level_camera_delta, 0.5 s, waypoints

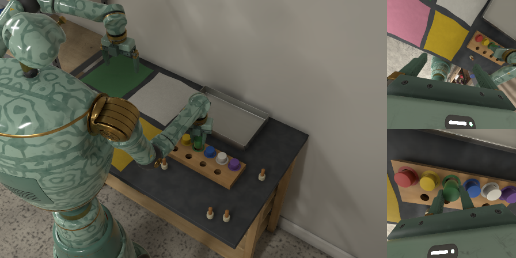R 19 1336 1128, 0 100 -1, 98 0 -19, 35. L -264 1024 1224, 0 100 0, 94 0 -35, 110. Base. Camera 1413, 0 75 66, 100 0 0

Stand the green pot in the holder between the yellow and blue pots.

R501511500500500500486 L500500500 B500500500
